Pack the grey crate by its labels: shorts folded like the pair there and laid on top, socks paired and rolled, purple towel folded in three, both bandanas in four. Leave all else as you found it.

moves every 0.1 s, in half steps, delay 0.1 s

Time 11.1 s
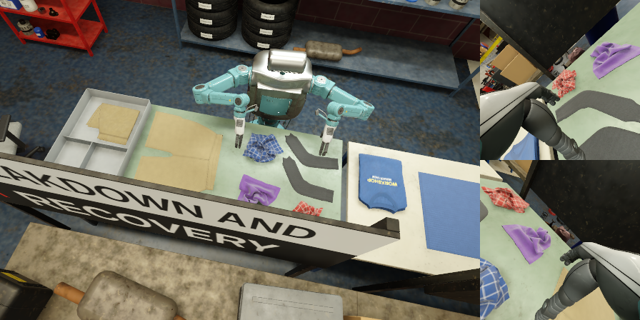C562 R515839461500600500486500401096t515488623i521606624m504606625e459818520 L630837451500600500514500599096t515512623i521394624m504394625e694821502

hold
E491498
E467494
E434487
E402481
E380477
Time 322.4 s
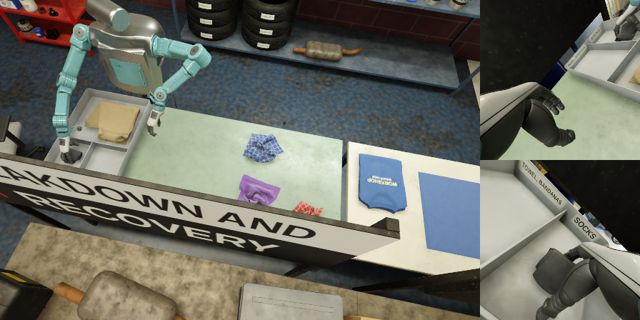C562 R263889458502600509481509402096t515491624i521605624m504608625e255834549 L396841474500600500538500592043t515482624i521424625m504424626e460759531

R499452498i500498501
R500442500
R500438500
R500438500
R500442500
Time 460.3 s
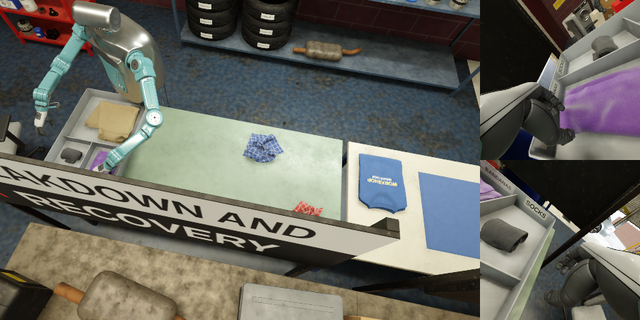C562 R230868484499600497460497409046t515516625i521577625m504577625e239831580 L324875414491600498593509536040t515481624i521426625m504426625e398820475

hold
hold
L497518497
L495536495500500498500t500499500i500501500
L492546494m500501500
L492542494498500498500
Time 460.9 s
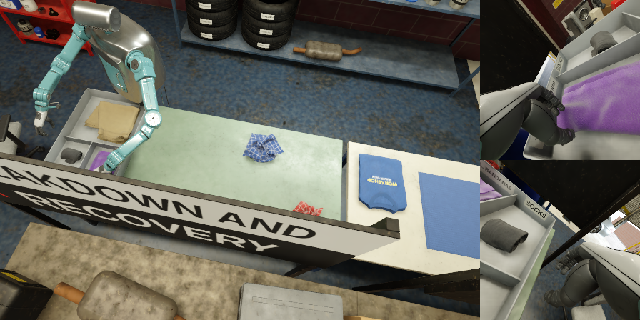C562 R230868484499600497460497409046t515516625i521577625m504577625e239831580 L323880413492600497593509536039t515480624i521427625m504426625e396821475

L495526497
hold
hold
L500500500
hold
L500506498
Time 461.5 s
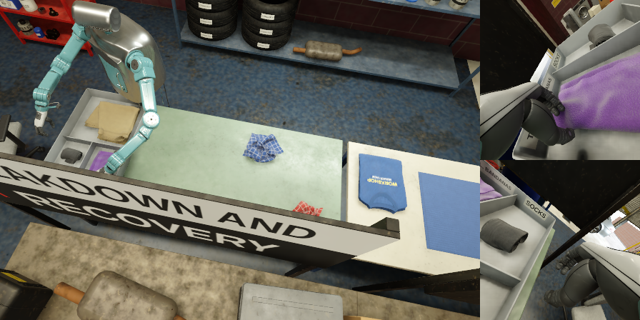C562 R230868484499600497460497409046t515516625i521577625m504577625e239831580 L322884413492600496593509536038t515480624i521427625m504427625e393824476

L500518498
L498526500500500502500
L500528500
L500528500
L498530500
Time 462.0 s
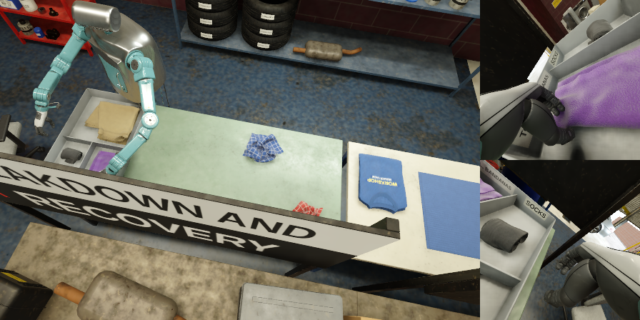C562 R230868484499600497460497409046t515516625i521577625m504577625e239831580 L322889412491600496593509536038t515480624i521427625m504427625e390826476

L500526500
L502518502i500498500
L504514501
L502510502i501497501
L502510502m500499501
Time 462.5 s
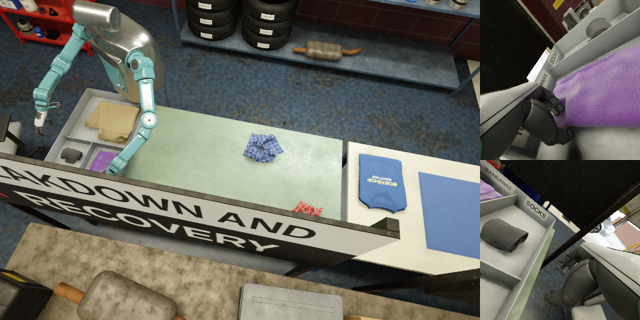C562 R230868485499600497460497409046t515516625i521577625m504577625e239831580 L322891412490599496593511535037t515480624i521428625m504427625e389827477

L502510502
Lt500498500i500499500m500501500
L500508502t500491498i500504499m500503499
Lt500499500i500501500m500501500
L502508502t501490498i500507499m500504499
Lt502479494i499515497m500508498
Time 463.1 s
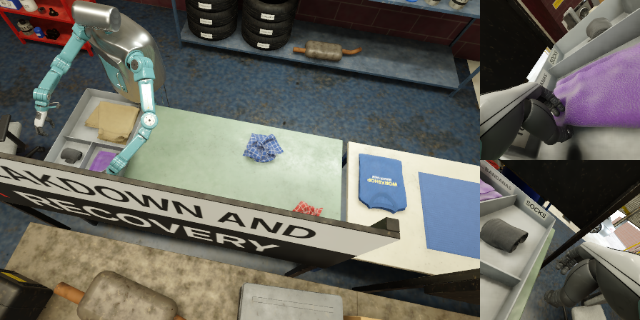C562 R230868485499600497460497409046t515516625i521577625m504577625e239831580 L322891412490599496593511536031t515475624i521429625m504428625e389827477

L502508502502502500500t503467487i499523493m500512496
L502508502t503473489i499520494m500512497
L502504502500500502500t502483493i500515495m500510498
L505506503
L504508501498500500500t502483492i500516494m500509497
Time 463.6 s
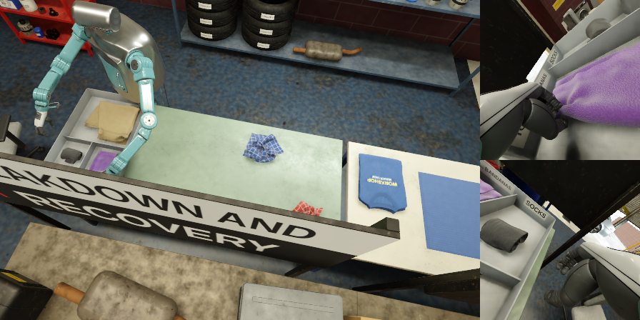C562 R230868485499600497460497409046t515516625i521577625m504577625e239831580 L322891412489599496593512535002t517456619i520440623m504438623e389827477

Lt502481491i499518493m501510497
L503508503t501482492
Lt502480491i498519493m500510497
L503510503502500500500t502479490i499520492m500511496
hold
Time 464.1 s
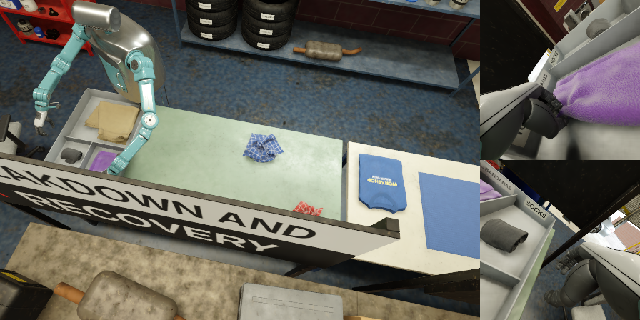C562 R230868485499600497460497409046t515516625i521577625m504577625e239831580 L322891412488599495593513535001t517456620i521440624m504439624e389828477

Lt502478489i499521491m501512495
hold
L503508503
Lt504477488
Li504521491
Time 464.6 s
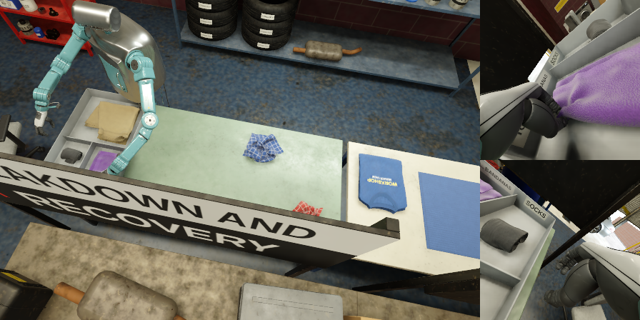C562 R230868485499600497460497409046t515516625i521577625m504577625e239831580 L322891412487599495593513535000t515456621i516441624m504441624e389828477

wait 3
Lm500511495
hold
hold
L502500500
L502496502
L502488502
L500480502500500498500t504476488
L498474500500500498500m501511496
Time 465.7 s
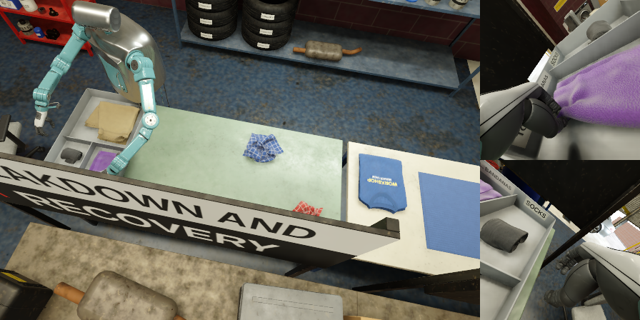C562 R230868484499600497460497409046t515516625i521577625m504577625e239831580 L322890413488599496593512535000t515456621i516441624m503442624e390827477

L496472501
L494472501502500498500i504522491
L494472501m501511495
L492474502502500498500t504475487
L492474502502500498500
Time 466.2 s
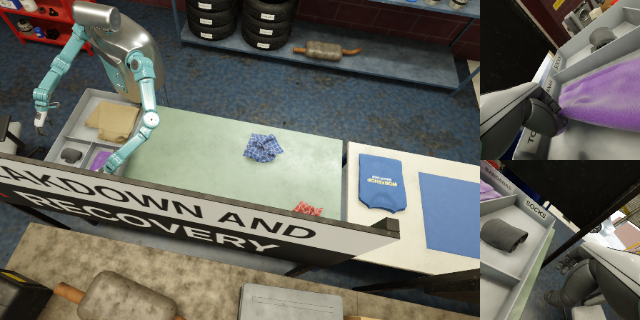C562 R230868484499600497460497409046t515516625i521577625m504577625e239831580 L321883413490599496593510535000t515457621i516442624m503442625e392824476

L492478502i504522490m502511495
L495484503
hold
Li501523490
hold
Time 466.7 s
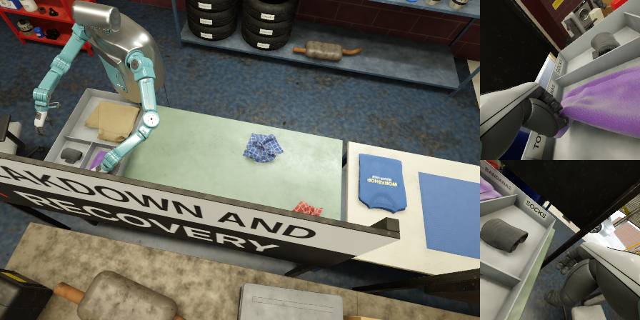C562 R230868485499600497460497409046t515516625i521577625m504577625e239831580 L319878414491600497593509535000t517457621i519442625m505442625e393822475

Lt502474486m499512494
Lt501473486
hold
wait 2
L503502497500500498500
L505506495
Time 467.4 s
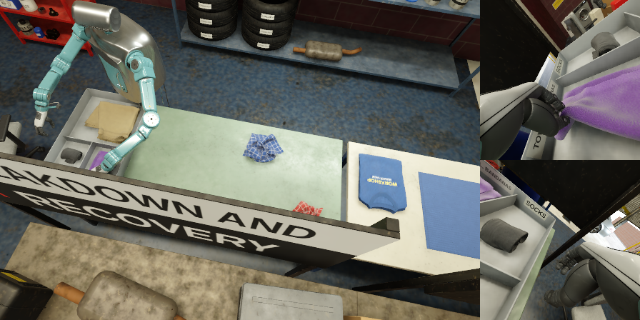C562 R230868484499600497460497409046t515516625i521577625m504577625e239831580 L320878414491600497593509535000t519457622i524443625m503444625e393822475

L507508494
L507508494502500500500
L505508497
L505508497500500498500
L505510497500500498500
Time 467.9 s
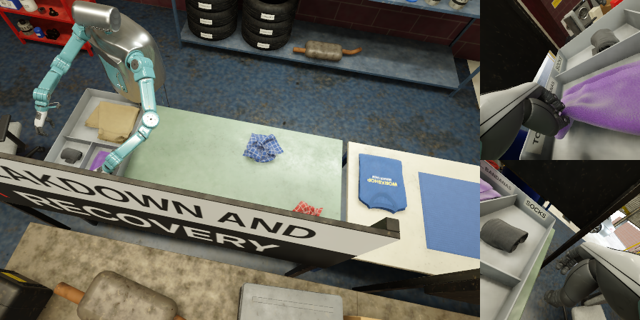C562 R230868484499600497460497409046t515516625i521577625m504577625e239831580 L321880412492600497593508535000t519457622i524443625m503444625e392823475

L505510495
L505510495502500498500
L507508496
L505510497
L505510497500500498500
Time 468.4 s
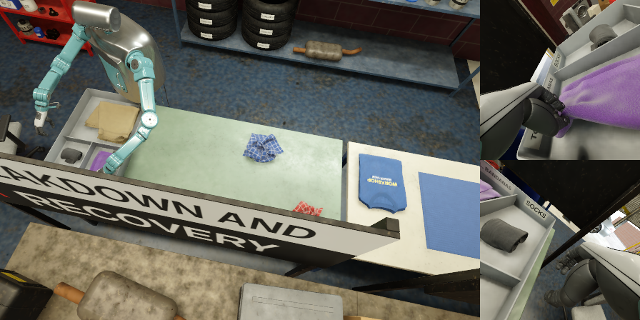C562 R230868484499600497460497409046t515516625i521577625m504577625e239831580 L323883412494600498593506535000t519458622i524443625m503444625e390823475

L505510497m502511495
L505510497502500498500
L503510497
L502510498500500498500
L503510497t501472485
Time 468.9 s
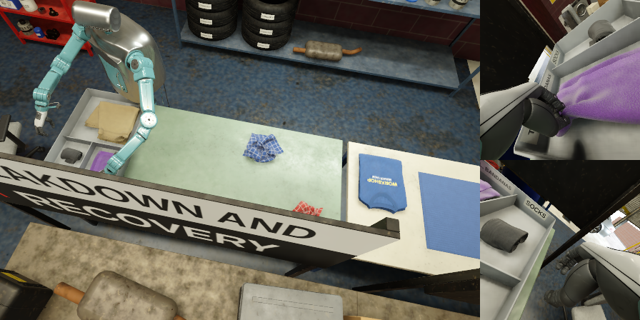C562 R230868484499600497460497409046t515516625i521577625m504577625e239831580 L324886411496600499593505535000t519458622i524443625m505444625e389824475

L505512497502500498500
L505512497
L503510497502500498500
L502508498i496523489
hold
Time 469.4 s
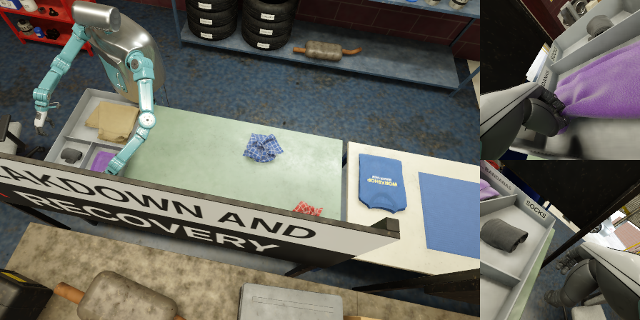C562 R230868484499600497460497409046t515516625i521577625m504577625e239831580 L325888410497600499593503535000t519458622i524443625m505444625e387824475

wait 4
L502502500
hold
hold
L502500498
L502500498498498500500t502476488i501521491m500509495
L500498498t500489496i502511496m499503498
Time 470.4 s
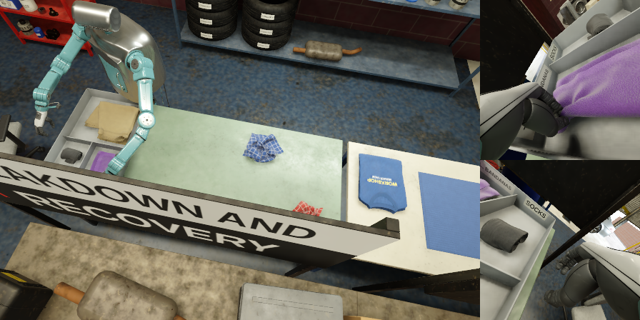C562 R230868485499600497460497409046t515516625i521577625m504577625e239831580 L325889410498600499594502535000t517458622i519442625m505444625e386824475

L500498500t498507502i502498500m499495500
L498496500t497508502i501498500m500496500
L498494500t497515502i500492500m500491500
L500492500t498509501i500496500m500497500
L500490500t499509500i500493500m500494500
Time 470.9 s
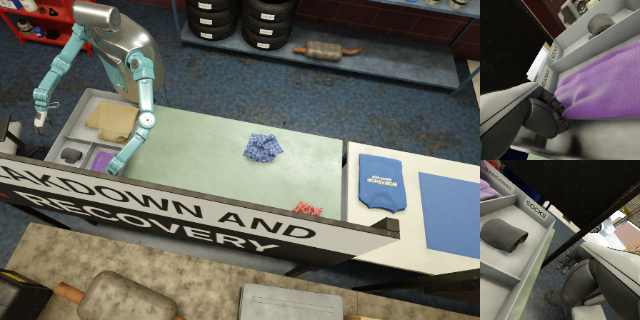C562 R230868484499600497460497409046t515516625i521577625m504577625e239831580 L325888410497600498593503536012t516466624i521439625m504439625e387824475

L498486500t500502500i500498500m500498500
L496478501t500506500i500493500m500493500
L497470503
L499460504
L499452506
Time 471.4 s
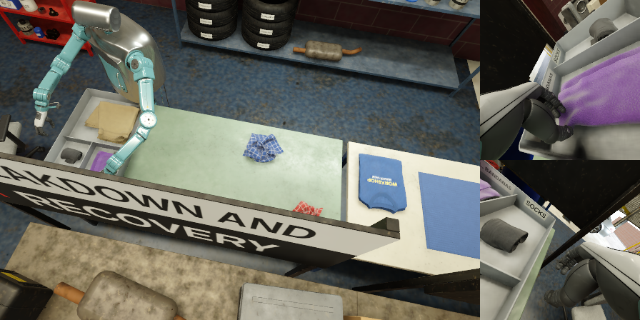C562 R230868484499600497460497409046t515516625i521577625m504577625e239831580 L325883410497600498593503536030t515476624i521430625m504431625e389823474

L502444510500498500500
L506440515500494502500e542470496
L513440520500488502500
L520446524500484500500
L522460526502484500500
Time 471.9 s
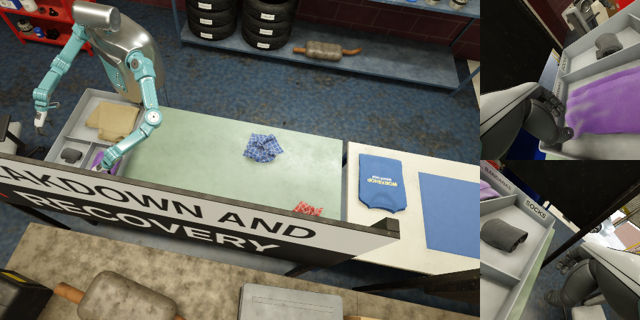C562 R230868484499600497460497409046t515516625i521577625m504577625e239831580 L326869413497600498591504541033t515478624i521429625m504429625e399816474

L519472522502486500500
L511486514
L503496505500496500500
hold
hold
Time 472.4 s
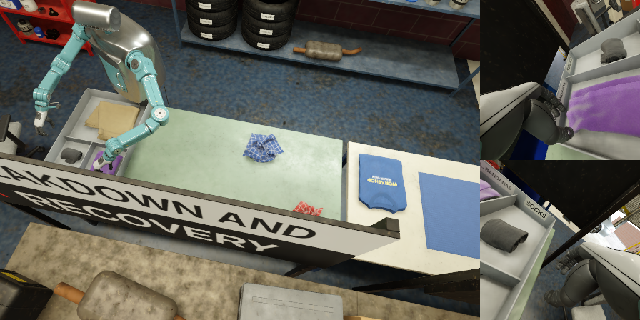C562 R230868485499600497460497409046t515516625i521577625m504577625e239831580 L330862418498600498587503550033t515478624i521429625m504429625e407812475

hold
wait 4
B499501500
B498503500
L500500500 B495507501
B492511502
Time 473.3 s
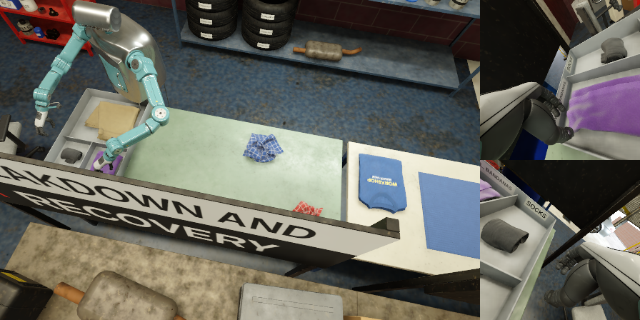C562 R231868484499600497460497409046t515516625i521577625m504577625e240831580 L331862417498600498587503550033t515478624i521429625m504429625e408812475

B489515502
B487519502
B484522502
B482525503
B480528504
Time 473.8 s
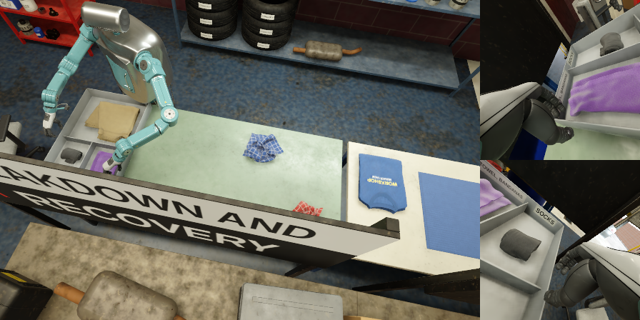C562 R244868482499600497460497408046t515516625i521577625m504577625e251831578 L344862416498600498586503551033t515478624i521429625m504429625e420812475

B477532504
B475535504
B473538505
B471541505
B468543505
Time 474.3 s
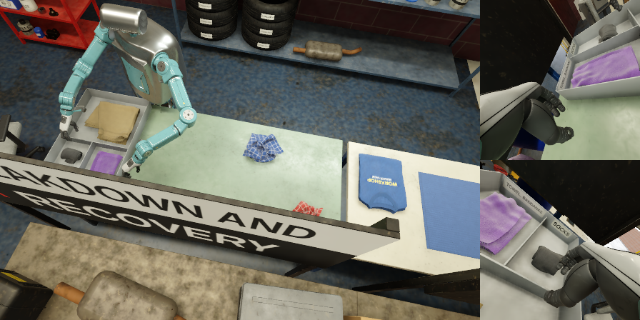C562 R269868478499600497462497408046t515516625i521577625m504577625e274831575 L371862414498600498585503552033t515478624i521429625m504429625e444812474

B467546505
B465548506
B464550506
B462552507
L500498500 B461554507
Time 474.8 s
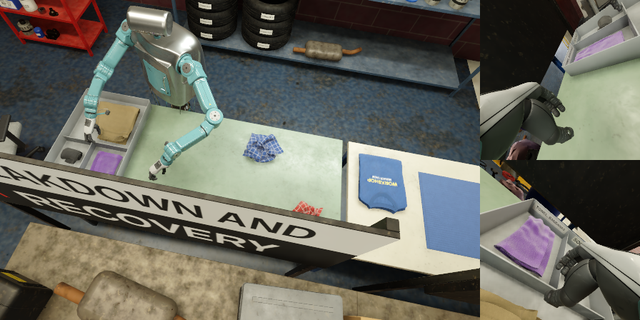C562 R305868474499600497464497407046t515516625i521577625m504577625e306831571 L408862412498600498584503554033t515478624i521429625m504429625e478812473

B460555507
B459556507
B458558507
B458559507
B458559507
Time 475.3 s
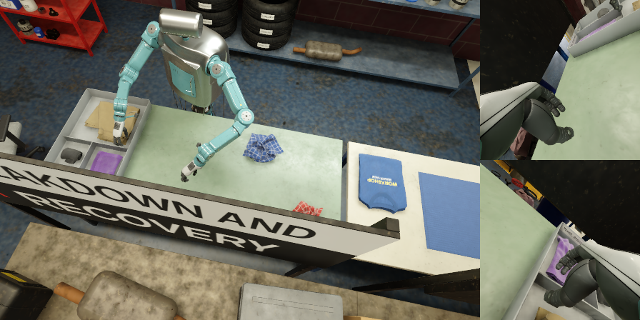C562 R347868470499600497467497406046t515516625i521577625m504577625e345831567 L451862411498600498583503556033t515478624i521429625m504429625e520812474

B457559507
B457559507
B457559507
B457559508
B457559508
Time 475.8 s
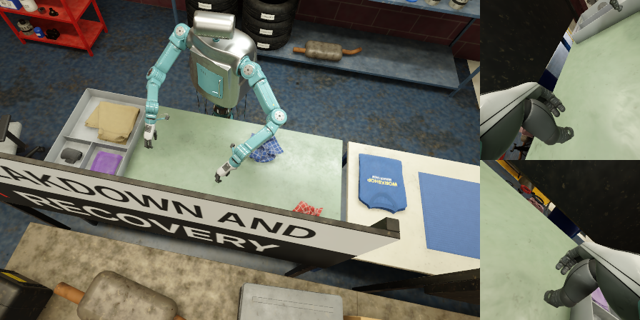C562 R391868467499600497469497405046t515516625i521577625m504577625e386831563 L497862411498600498581503558033t515478624i521429625m504429625e564812476

B458558507
B459557506
B460556507
B461554507
B462552506
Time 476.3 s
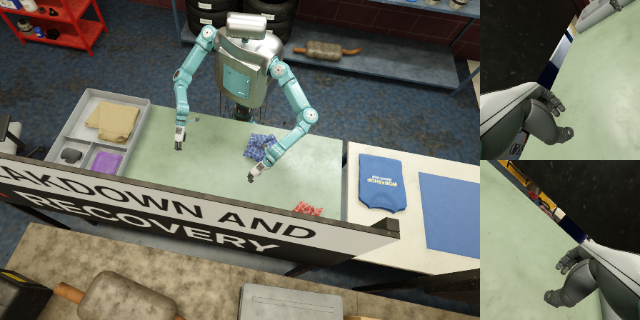C562 R434868465499600497472497404046t515516625i521577625m504577625e426831561 L541862412498600498579503561033t515478624i521429625m504429625e606812479

B464550506
B465548506
B467546506
B469544505
B470541505
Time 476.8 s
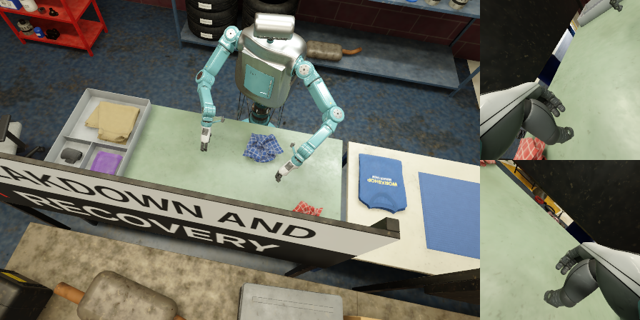C562 R470868464499600497474497403046t515516625i521577625m504577625e461831560 L579862413498600498578503563033t515478624i521429625m504429625e643812482

B472538505
B475535504
B477532504
B479529504
B482526503
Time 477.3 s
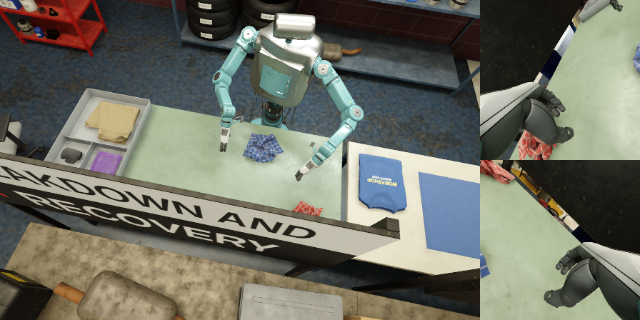C562 R496868464499600497476497403046t515516625i521577625m504577625e487831560 L606862415498600498577503564033t515478624i521429625m504429625e670812485

B484522502
B486519502
B489515502
B492511502
B495508501
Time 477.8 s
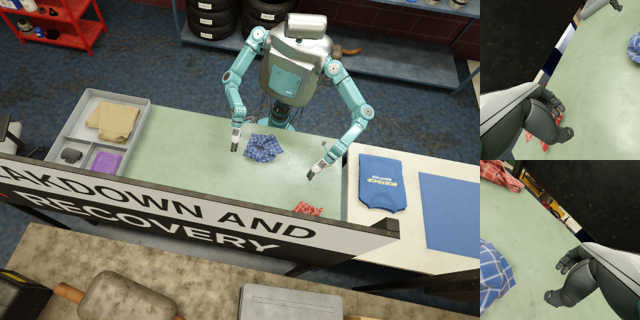C562 R511868465499600497477497403046t515516625i521577625m504577625e502831561 L621862417498600498576503565033t515478624i521429625m504429625e686812487

hold
hold
hold
hold
hold
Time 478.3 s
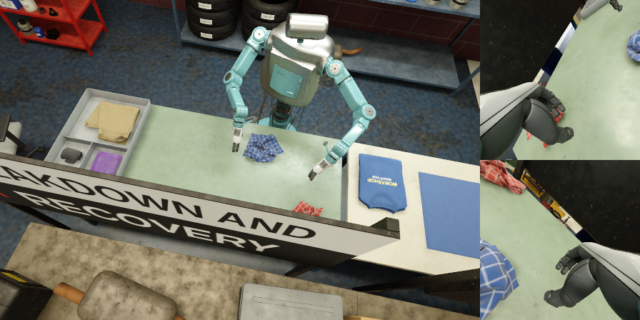C562 R512868465499600497477497403046t515516625i521577625m504577625e504831561 L622862417498600498576503565033t515478624i521429625m504429625e688812487

hold
hold
E498500
E482499
E454498
E428496
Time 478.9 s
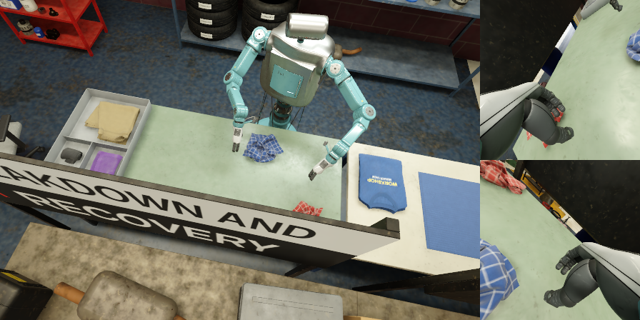C562 R512868465499600497477497403046t515516625i521577625m504577625e504831561 L622862417498600498576503565033t515478624i521429625m504429625e688812487

E418496
E431497
hold
hold
hold
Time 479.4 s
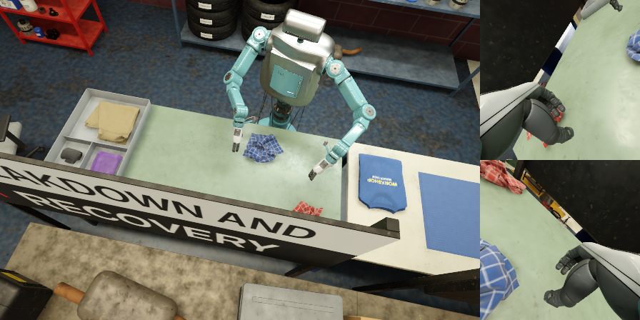C562 R512868465499600497477497403046t515516625i521577625m504577625e504831561 L622862417498600498576503565033t515478624i521429625m504429625e688812487

hold
hold
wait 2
R504500509500498500500 L491500518500504500500
R511500519500494500500t500501500 L478500537500506500500i500499500m500499500
R518502529500490500500i500499500 L466504558500510500500
